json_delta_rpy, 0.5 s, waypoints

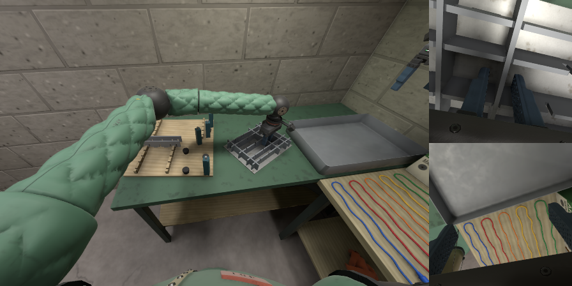R 624 -714 350, 0 0 -100, 0 -100 0, 110. L 693 -297 35, 0 0 -100, -58 82 0, 28. Base. Head -2 43. Camera 144 -11 564, 72 -2 -69, -3 -100 -1

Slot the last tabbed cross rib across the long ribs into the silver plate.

{"right": {"position": {"x": -0.4, "y": 0.0, "z": 0.1}}, "left": {"position": {"x": -0.5, "y": 16.5, "z": 47.0}, "rotation": {"roll": 0.0, "pitch": 0.0, "yaw": 1.5}}}
